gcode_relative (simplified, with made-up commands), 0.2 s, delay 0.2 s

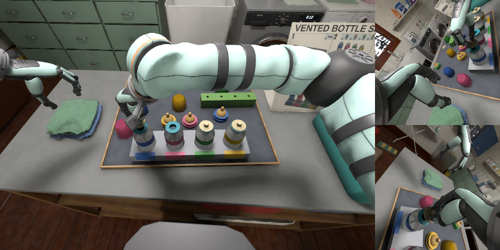R 399 153 171, 0 0 -100, 50 87 0, 4, tips 13 29 104, 18 48 105, 3 44 105. L 420 326 214, 0 0 -100, -82 58 0, 46, tips 12 -10 105, 18 -68 105, 3 -69 105. Base. Head 3 45. Camera 153 7 491, 59 4 -81, 6 -100 -1

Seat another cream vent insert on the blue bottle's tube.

T1 G91 G1 X0.1 Y-1.9 Z-4.0 A5.1 B0.7 C0.0 S0.0
